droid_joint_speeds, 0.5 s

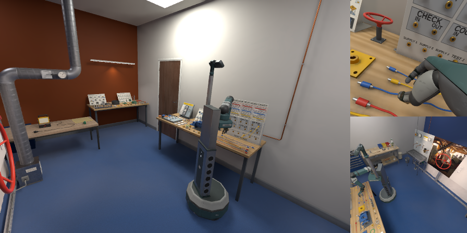R joints -48 70 115 -46 35, 357 376 873, -15 34 -93, 94 35 -2, 14, tips 15 26 124, 15 67 126, 6 43 74. Torso joints 855. Base. Camera -883 -1442 1711, 24 93 -28, 97 -23 5

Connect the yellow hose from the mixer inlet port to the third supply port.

[-0.01, 0.12, -0.10, -0.03, -0.02, 0.86, 0.000, 0.000, 0.000, 0.000, 0.000, 0.000, 0.000, 0.000, 0.000, 0.000, 0.000, 0.000, 0.000]
